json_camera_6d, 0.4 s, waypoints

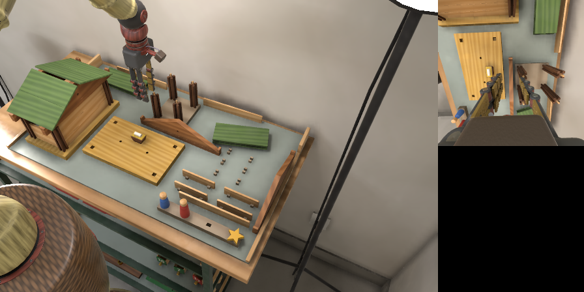R -238 -183 1236, 0 64 77, 45 -69 57, 42. Base. Camera 1025, 0 -63 -77
{"arm": {"position": [-0.238, -0.183, 1.236], "rotation": [-0.894, -0.346, 0.286, 0.449, -0.688, 0.570], "gripper": 0.042}, "base": [0.000, 0.000, 0.000]}

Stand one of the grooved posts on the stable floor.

{"arm": {"position": [-0.224, -0.204, 1.263], "rotation": [-0.897, -0.340, 0.282, 0.441, -0.692, 0.571], "gripper": 0.042}, "base": [0.000, 0.000, 0.000]}
